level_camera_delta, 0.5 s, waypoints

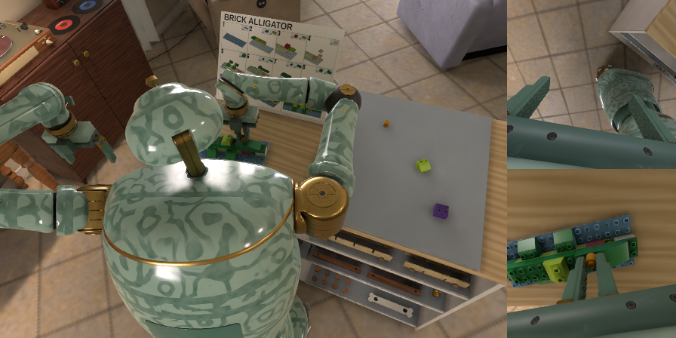R -117 784 668, 0 100 1, 97 0 -23, 14. L -512 661 522, 0 100 0, 100 0 -5, 110. Base. Camera 857, -9 82 56, 99 11 0

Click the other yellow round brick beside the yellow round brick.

R500502501500500500515 L500500501 B500500500
